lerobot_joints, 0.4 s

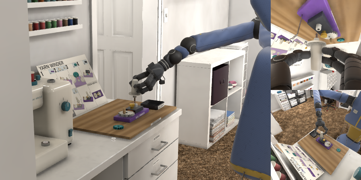R joints 114 49 -113 119 -22 1 9, 786 -6 929, 38 74 -55, -90 43 -5, 27, tips 0 -25 158, 15 25 159, -15 25 159. Torso joints 455. Camera -576 1587 1426, 63 -74 -23, -76 -65 0
{"j1.pos": 113.9, "j2.pos": 48.6, "j3.pos": -113.3, "j4.pos": 119.0, "j5.pos": -21.9, "j6.pos": 1.3, "j7.pos": 8.7, "grip.pos": 18, "thumb_x.pos": 0.0, "thumb_y.pos": -24.8, "thumb_z.pos": 157.7, "index_x.pos": 15.2, "index_y.pos": 25.4, "index_z.pos": 159.0, "middle_x.pos": -15.2, "middle_y.pos": 24.5, "middle_z.pos": 158.8, "t1.pos": 455.3}

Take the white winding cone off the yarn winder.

{"j1.pos": 119.0, "j2.pos": 40.9, "j3.pos": -117.3, "j4.pos": 115.6, "j5.pos": -25.4, "j6.pos": -3.4, "j7.pos": -17.4, "grip.pos": 8, "thumb_x.pos": 0.0, "thumb_y.pos": -15.8, "thumb_z.pos": 154.7, "index_x.pos": 15.2, "index_y.pos": 17.4, "index_z.pos": 157.0, "middle_x.pos": -15.2, "middle_y.pos": 17.5, "middle_z.pos": 156.8, "t1.pos": 456.1}
